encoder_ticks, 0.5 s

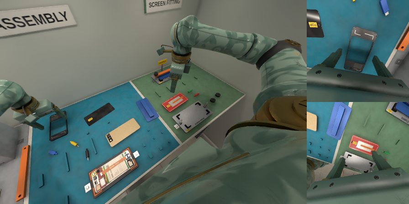R joints 87 73 -71 123 133 -122 -125, 403 -334 998, 1 -1 -100, 61 -79 1, 80. L joints 79 25 -68 57 104 -110 -116, 620 230 867, -1 -1 -100, 0 100 -1, 90. Torso joints 299. Base. Camera 145 -42 1328, 52 -35 -78, -55 -83 0
3038,2873,1244,3446,3560,658,621,80,2942,2330,1269,2697,3234,797,731,90,299,0,0,2048

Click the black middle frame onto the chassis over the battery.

3038,2873,1244,3446,3561,658,620,80,2929,2303,1275,2635,3185,844,643,90,299,0,0,2048
